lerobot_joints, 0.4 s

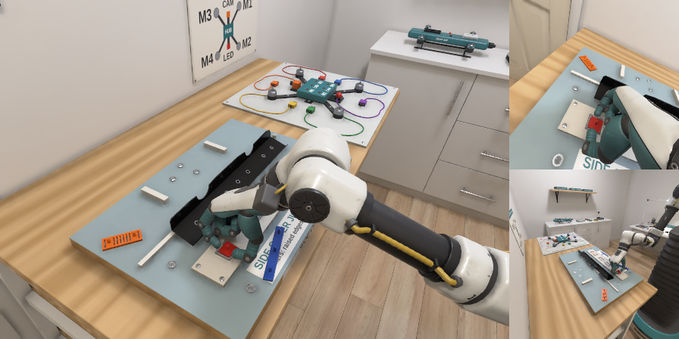R joints 6 12 106 17 -72 20, 484 -253 31, 3 27 -96, 98 -18 -2, 14, tips 18 27 106, 18 66 108, 6 45 62, -10 43 56, -22 41 51. Torso joints 388. Base. Camera 337 51 459, 26 -75 -61, -93 -36 4
{"j1.pos": 6.1, "j2.pos": 11.7, "j3.pos": 106.2, "j4.pos": 16.6, "j5.pos": -72.3, "j6.pos": 19.7, "grip.pos": 15, "thumb_x.pos": 17.6, "thumb_y.pos": 26.7, "thumb_z.pos": 106.4, "index_x.pos": 17.7, "index_y.pos": 66.2, "index_z.pos": 108.1, "middle_x.pos": 6.2, "middle_y.pos": 45.1, "middle_z.pos": 62.4, "ring_x.pos": -9.9, "ring_y.pos": 43.0, "ring_z.pos": 56.0, "little_x.pos": -21.8, "little_y.pos": 41.4, "little_z.pos": 51.1, "t1.pos": 388.5, "forward.pos": 0.0, "left.pos": 0.0, "turn_left.pos": 0.0}

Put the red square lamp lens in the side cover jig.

{"j1.pos": 6.3, "j2.pos": 11.7, "j3.pos": 106.4, "j4.pos": 16.6, "j5.pos": -72.7, "j6.pos": 19.8, "grip.pos": 15, "thumb_x.pos": 17.6, "thumb_y.pos": 26.3, "thumb_z.pos": 106.5, "index_x.pos": 17.7, "index_y.pos": 66.6, "index_z.pos": 108.1, "middle_x.pos": 6.1, "middle_y.pos": 44.0, "middle_z.pos": 72.0, "ring_x.pos": -9.8, "ring_y.pos": 41.1, "ring_z.pos": 62.9, "little_x.pos": -21.0, "little_y.pos": 39.3, "little_z.pos": 57.2, "t1.pos": 388.5, "forward.pos": 0.0, "left.pos": 0.0, "turn_left.pos": 0.0}
